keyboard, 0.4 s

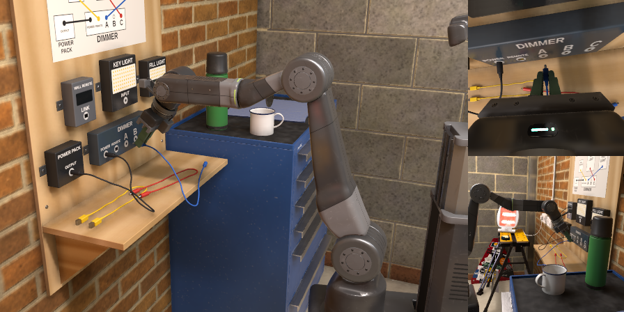R -259 461 1420, -53 81 24, 42 0 91, 10. Base. Camera 589, 0 33 94, 100 -1 0

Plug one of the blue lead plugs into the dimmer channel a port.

> a9 f3 w2 q3 x10
